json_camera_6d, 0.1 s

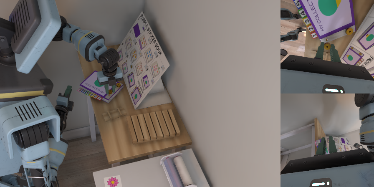R -341 -19 1722, 15 -74 65, 13 -64 -76, 12. L -145 -15 1726, -4 68 74, 93 -24 27, 20. Base. Camera 2154, 4 -68 -73
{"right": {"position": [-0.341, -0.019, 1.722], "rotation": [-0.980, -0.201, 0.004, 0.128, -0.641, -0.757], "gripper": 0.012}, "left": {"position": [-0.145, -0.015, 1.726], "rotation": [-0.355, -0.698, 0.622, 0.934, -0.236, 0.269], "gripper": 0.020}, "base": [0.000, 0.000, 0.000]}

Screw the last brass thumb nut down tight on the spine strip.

{"right": {"position": [-0.342, -0.019, 1.723], "rotation": [-0.980, -0.201, 0.005, 0.128, -0.641, -0.757], "gripper": 0.012}, "left": {"position": [-0.145, -0.007, 1.726], "rotation": [-0.382, -0.691, 0.614, 0.923, -0.257, 0.286], "gripper": 0.012}, "base": [0.000, 0.000, 0.000]}
